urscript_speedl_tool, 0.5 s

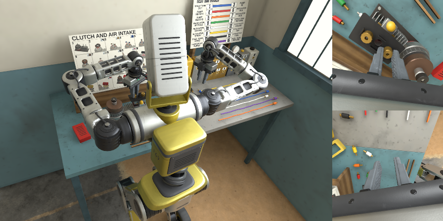R 268 719 1027, 0 100 0, 70 0 -72, 27. L -85 786 941, 0 100 0, -60 -1 -80, 18. Base. Camera 1696, 7 68 73, 99 -10 0

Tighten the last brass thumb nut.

speedl(in_tool([0.000, 0.000, 0.000, 0.00, 0.00, 0.00]), a=5) # right
rq_move(193) # right
speedl(in_tool([0.000, 0.000, 0.000, 0.01, -0.01, 2.15]), a=5) # left
rq_move(255) # left
set_base([0.000, 0.000, 0.000])
